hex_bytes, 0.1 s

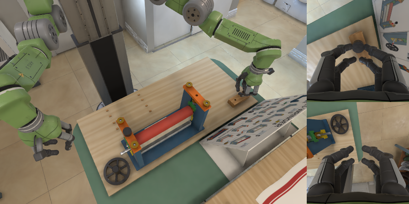R -299 535 203, 0 100 0, -92 1 -40, 19, tips 18 -17 146, 18 17 147, -18 17 146, -18 -17 147. L 414 731 537, 0 100 -1, 15 -1 -99, 24, tips 18 20 146, 18 -19 146, -18 -11 143, -18 11 143. Base. Camera 800, -2 83 55, 100 3 0

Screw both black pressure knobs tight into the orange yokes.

8446DA7E980B80472DD96800800800800800800800800800800800800796820715800800800ED6800800800800800800800800800800800800800800800
